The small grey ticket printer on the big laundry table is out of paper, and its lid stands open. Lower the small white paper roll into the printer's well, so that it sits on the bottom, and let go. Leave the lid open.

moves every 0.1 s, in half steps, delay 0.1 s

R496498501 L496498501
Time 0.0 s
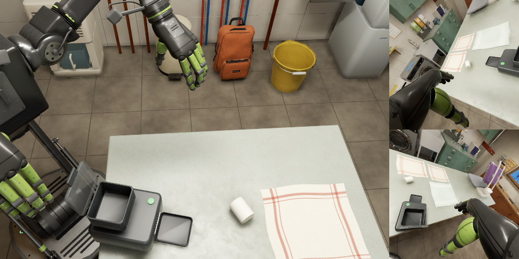C554 R428632317500600500576500435096t515488623i521606624m504606625r487607622l472604602e347601289 L489647397499600500424499565096t515512623i521394624m504394625r487393622l472396602e447621482

Lm500502500
Li498500500m500519499r500511501l500502501
Li496500500m500544485r500542494l502524507
L498496498i495500500m501556462r502564467l506554496
Lm502543456r503552448l507562468
Li498500500m502519468r502524454l504539454
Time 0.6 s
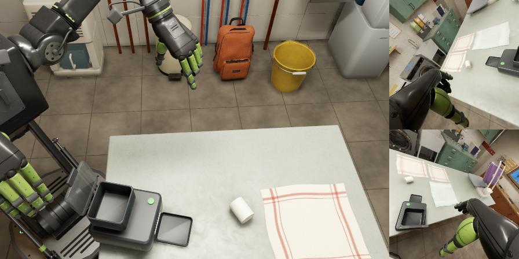C554 R428632317500600500576500435096t515488623i521606624m504606625r487607622l472604602e347601289 L489647397499600500424499565076t515512623i517395624m505447601r488448604l476435606e447621482

Lr501504475l502512462
Lm501501494
Lm500500495r500500498l501500495
L498498500r500500498l500500498
L501498504498498500500
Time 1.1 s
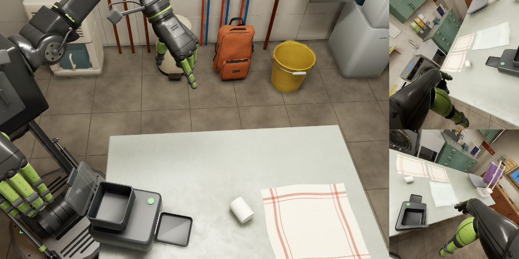C554 R428632317500600500576500435096t515488623i521606624m504606625r487607622l472604602e347601289 L489647397499600500424499565072t515512623i516395624m506457575r490460567l479461561e447621482

L510500510496496501500l500500499
L519502517492494503500e500520512
L529504523489492506500e499526514
L538508530487492506500e499532516
L544516533485490507500e503546518
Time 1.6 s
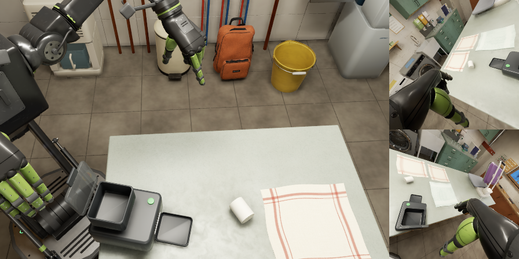C554 R428632317500600500576500435096t515488623i521606624m504606625r487607622l472604602e347601289 L494649401496600493421501561072t515512623i516395624m506456574r490460566l478461560e447625485

L549522534483488507500e505554517
L553532535481490509500e506556513
L557542533480490512500e510562508
L557556524480490512500e516572501
L555568515482492513500e521574492
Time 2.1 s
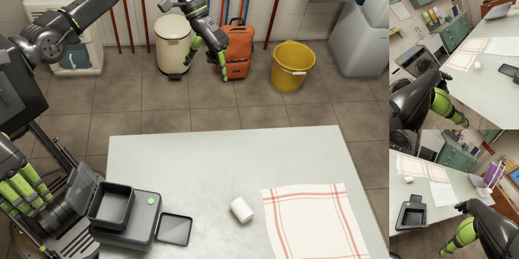C554 R428632317500600500576500435096t515488623i521606624m504606625r487607622l472604602e347601289 L509658409488596475415503553072t515512623i516395624m506456574r490460566l478461560e449640488

L555576500482496513500e524574484
L552586483484498513500e532576472
L546590463486502513500e535570459
L539588444490506512500e540558448
L532588427494508509500e542552438
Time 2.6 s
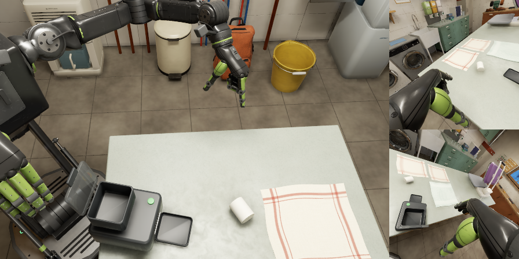C554 R428632317500600500576500435096t515488623i521606624m504606625r487607622l472604602e347601289 L523680404475588460415500552072t515512623i516395624m506456574r490460566l478461560e456660482

R496498499 L525582412497512507500e540544430
L517574400500514502500e541530424
L511562392504516499500e540520416
L507550389507518495500e539508410
L503538392510520490500e533496411
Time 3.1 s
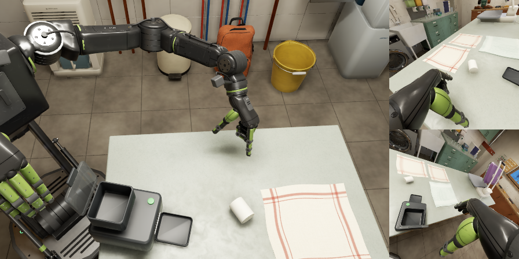C554 R428632317500600500576500435096t515488623i521606624m504606625r487607622l472604602e347601289 L529701378466587464423496563072t515512623i516395624m506456574r490460566l478461560e468670461

L500524396514518485500e529488412
L501510404515518483500e525476412
L503498412515518481500e520468415
L505488424516516477500e515464422
L507480434516514475500e508464432
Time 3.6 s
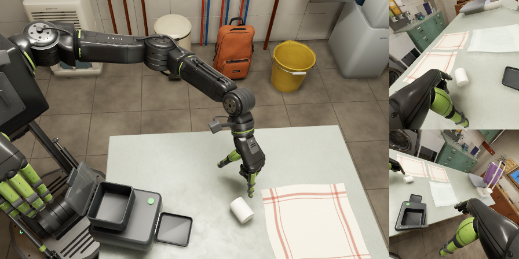C554 R428632317500600500576500435096t515488623i521606624m504606625r487607622l472604602e347601289 L530706353474595482435496576072t515512623i516395624m506456574r490460566l478461560e475666437

L508474444514512477500e505460436
L508470454514510477500e502464443
L510468464513510479500e498464452
L509470470509508482500e497468460
L506474479507504484500
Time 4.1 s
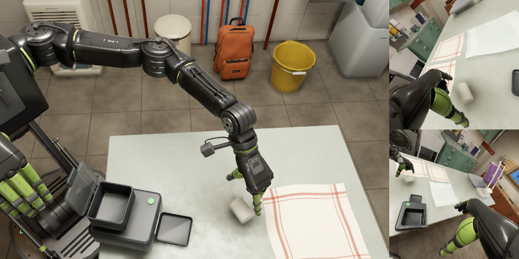C554 R428632317500600500576500435096t515488623i521606624m504606625r487607622l472604602e347601289 L534700340492600496443499582072t515512623i516395624m506456574r490460566l478461560e476655421

L503476485506502489500
L501486492503502493500
L497494496501502496500
L498496500
hold
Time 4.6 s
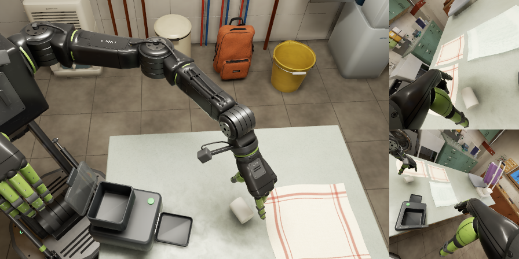C554 R428632317500600500576500435096t515488623i521606624m504606625r487607622l472604602e347601289 L536696337500600500445500583072t515512623i516395624m506456574r490460566l478461560e476652417

hold
L496498501
hold
hold
L492496501
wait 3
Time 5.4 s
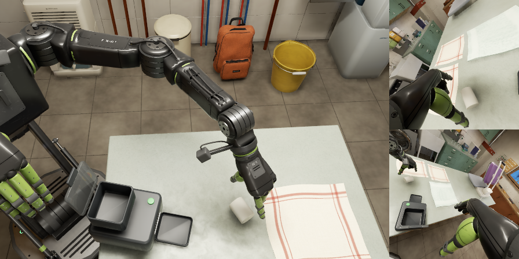C554 R428632317500600500576500435096t515488623i521606624m504606625r487607622l472604602e347601289 L535696337500600500445500583072t515512623i516395624m506456574r490460566l478461560e476652418

L491510495t500492501i499507501
L484524493500502500500t500496501i500504501
L487536494500504500500t500481504i500518504m500500498r500499498l500500498
L493538497t500495501i500505501m500501500r500499500l501500500
L496538499t500485502i500516502m500500499r500500499l501500499
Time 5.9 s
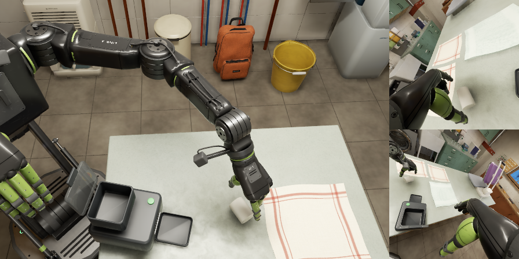C554 R428632317500600500576500435096t515488623i521606624m504606625r487607622l472604602e347601289 L534701336500600500446500584061t515505625i515401626m506456574r490460566l478461559e476654418

L496532499t501476500i501524500m500500497r500500497l501499498
L496526501t500504498i500496498m500500501r500500501l500500501e499506496
L496520501t500504499i500495499m500500501r500500501l500500501
L496514503t500505499i500494499m500500499r500499500l500501500
L498504500t500506499i500493499m500500501r500500501l500500501
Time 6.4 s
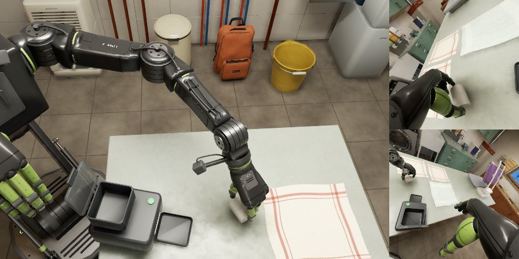C554 R428632317500600500576500435096t515488623i521606624m504606625r487607622l472604602e347601289 L533710336500600500446500584045t515495626i515412627m506457574r490460565l479461559e476657418

Lm500500501
Ll500500501
hold
hold
L498494500
hold
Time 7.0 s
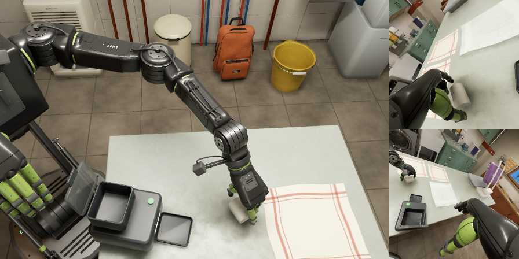C554 R428632317500600500576500435096t515488623i521606624m504606625r487607622l472604602e347601289 L533711336500600500446500584054t515500625i515405626m506457574r490460566l479461560e476658418

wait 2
Lt500496500i500504500
hold
Li500504500
Lt500496500i500504500
Li500504500
Lt500496500i500504500
Lt500497500i500504500
Lt500497500i500505500
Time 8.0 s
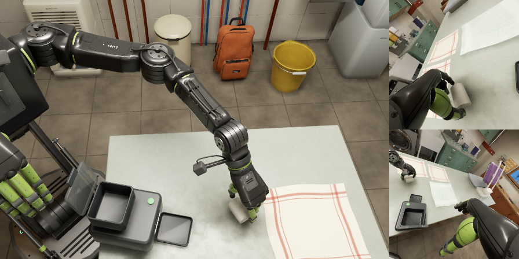C554 R428632317500600500576500435096t515488623i521606624m504606625r487607622l472604602e347601289 L533710336500600500446500584044t515494625i515413626m506457574r490460566l478461560e476658418

Lt500497500
Lt500497500i500505500
Lt500497500i500505500
Lt500497500i500505500
Lt500501500i499500500
Lt500496500i500505500r500500499
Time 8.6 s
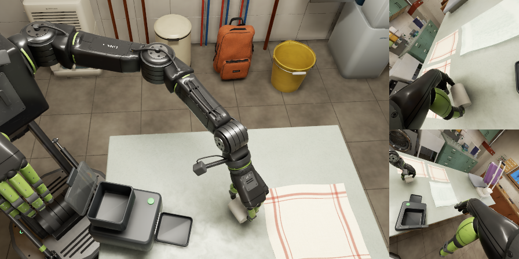C554 R428632317500600500576500435096t515488623i521606624m504606625r487607622l472604602e347601289 L533711336500600500446500584037t515490625i515420626m506457574r490460566l478461560e476658418

Lt500490499i501510499m500500497r500500497l501500497
Lt501485499i502514498
L496486501m500500497r500500497
L494466499t501484498i501515497m500500497r500500497l501500497
L487442498i501515498m500500497
L477426498m500500497r500500497
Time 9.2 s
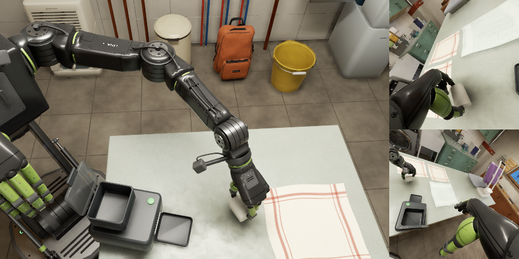C554 R428632317500600500576500435096t515488623i521606624m504606625r487607622l472604602e347601289 L533706336500600500446500584034t515489625i515422625m506457570r490460562l479461556e476656418

L461416497500500502500m500500497r500500497l500500498
L444416496
L430424494500502502500m500500497r500499497l500499498
L419432492501502504500e498466523
L411442491m500500497l500499499e497462519
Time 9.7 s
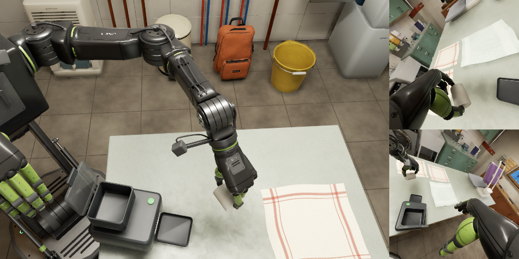C554 R428632317500600500576500435096t515488623i521606624m504606625r487607622l472604602e347601289 L520686335499600500447499585034t515488624i515421626m506456566r491460558l479460553e476647424

L405452492501500504500
L401460493m500499498r499499499l500499499
L399466491501502504500
L397472492
L397478490501500504500m500499500r500498499l500499499
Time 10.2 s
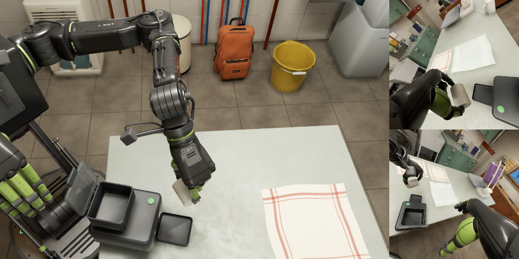C554 R428632317500600500576500435096t515488623i521606624m504606625r487607622l472604602e347601289 L494675334497600501447498585035t515488624i515421626m506456563r490458557l478459551e476640429

L397484490501500504500
L395488490e496480489
L399492493500502502500e495480485
L408496494501502504500e497484480
L417502492
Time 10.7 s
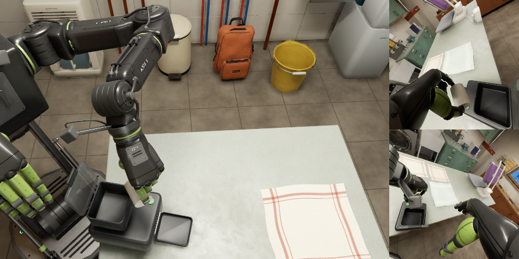C554 R428632317500600500576500435096t515488623i521606624m504606625r487607622l472604602e347601289 L467672332495600501448497585035t515488624i515421626m506455563r490457556l478458551e475635427

L430506494
L447512497
L463514498
L477512498
L490506500
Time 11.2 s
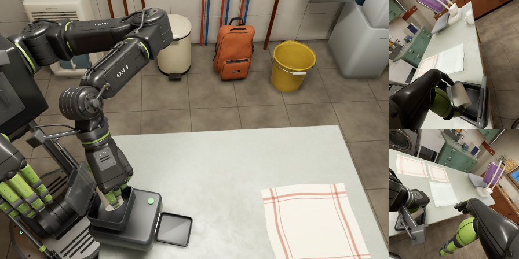C554 R428632317500600500576500435096t515488623i521606624m504606625r487607622l472604602e347601289 L452675331494600501448496585035t515488624i515421626m506455563r490457556l478458551e474633422

hold
hold
hold
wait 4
L494506503497502496500
L492516503497502492500
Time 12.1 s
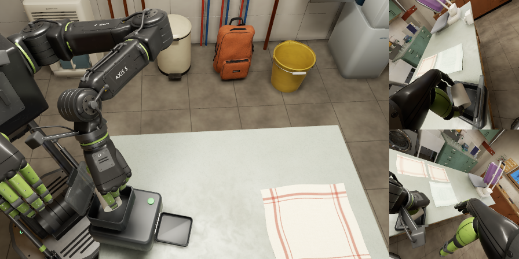C554 R428632317500600500576500435096t515488623i521606624m504606625r487607622l472604602e347601289 L452676331494600501448496585035t515488624i515421626m506455563r490457556l478458551e474634422

L492524503
L496526503
L498528502
L498528500
L498526500
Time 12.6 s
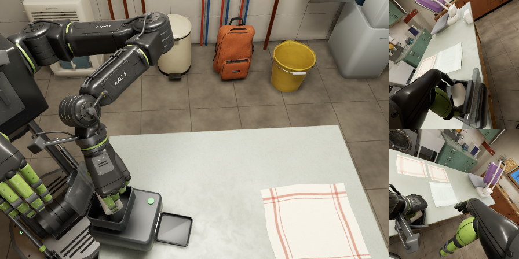C554 R428632317500600500576500435096t515488623i521606624m504606625r487607622l472604602e347601289 L451683331497600500449498586035t515488624i515421626m506455563r490457556l478458551e475637422

L498526500e500504498
L498524500e499506496
L496520501
L496518503
L500514502
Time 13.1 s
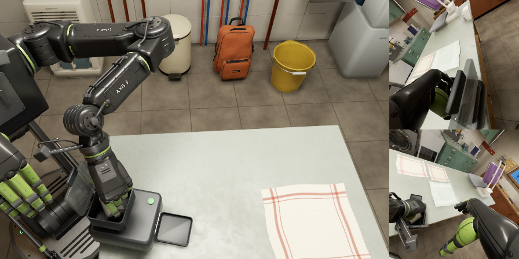C554 R428632317500600500576500435096t515488623i521606624m504606625r487607622l472604602e347601289 L451690331497600500449498586035t515488624i515421626m506455563r490457556l478458551e475640421

L500512500502500498500
L498510500
L498506500500500500500
hold
hold
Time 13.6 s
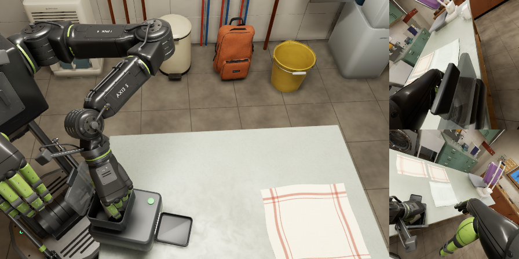C554 R428632317500600500576500435096t515488623i521606624m504606625r487607622l472604602e347601289 L451692331498600500449499586035t515488624i515422625m506455563r490457556l478458551e475641421

L498502502t500489499i501512498
L498500502t500496500i500504500
Lt500501500i500499500
Lt500503500i500497500
Lt500505500i500495500
L496496501
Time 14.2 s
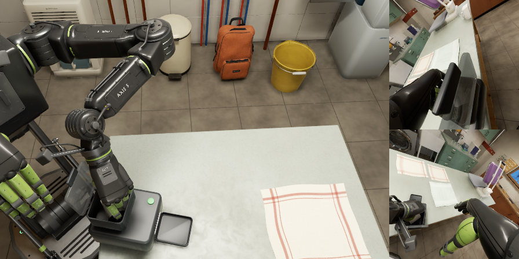C554 R428632317500600500576500435096t515488623i521606624m504606625r487607622l472604602e347601289 L451693331497600500449499586038t515490624i515420625m506455563r490457556l478458551e475641421

L496480501t500501500i500496500m500501502r500501501l500501501
L498464500m500501505r500501502
L498448500m500500506r500502506l500501504
L498436500t500499500m500500506r500501504l501503505
L498418502m500500506r500501507l501502506e490456502
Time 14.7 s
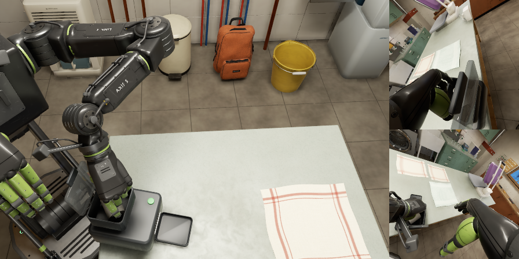C554 R428632317500600500576500435096t515488623i521606624m504606625r487607622l472604602e347601289 L451686331497600500449498586042t515493624i515415625m506456567r490458558l478459552e475638422

L499406504m500501505r500501505
L500404510l500499503
L500412514l500500502
L501426516m500500501r500500501
L503440518
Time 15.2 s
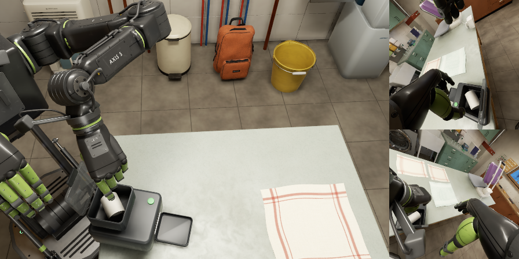C554 R428632317500600500576500435096t515488623i521606624m504606625r487607622l472604602e347601289 L451663333497600500449499586042t515492624i515415625m506456574r490460565l478461559e472628423

L503454518
L500466514
L499482508
hold
L498498502
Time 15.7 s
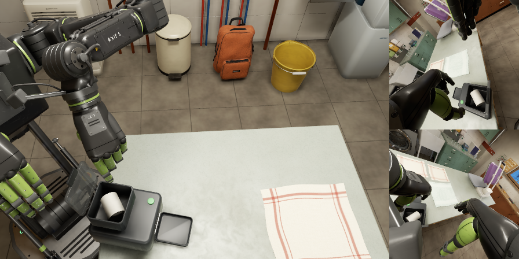C554 R428632317500600500576500435096t515488623i521606624m504606625r487607622l472604602e347601289 L452653337498600500449499586042t515492624i515415625m506456574r490460566l478461559e471624426

hold
hold
hold
hold
hold
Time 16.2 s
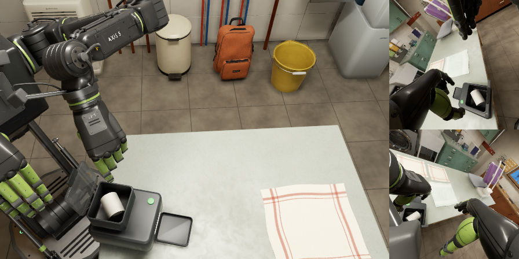C554 R428632317500600500576500435096t515488623i521606624m504606625r487607622l472604602e347601289 L453653337498600500449498586042t515492624i515415625m506456574r490460566l478461559e471624426

hold
hold
hold
hold
hold
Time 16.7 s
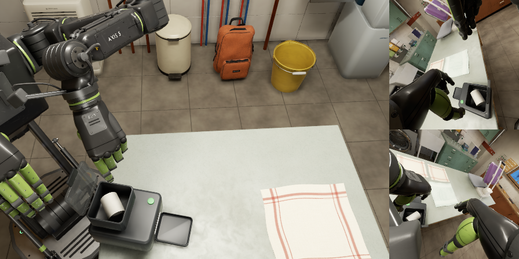C554 R428632317500600500576500435096t515488623i521606624m504606625r487607622l472604602e347601289 L453653337498600500449498586042t515492624i515415625m506456574r490460566l478461559e471624426

done
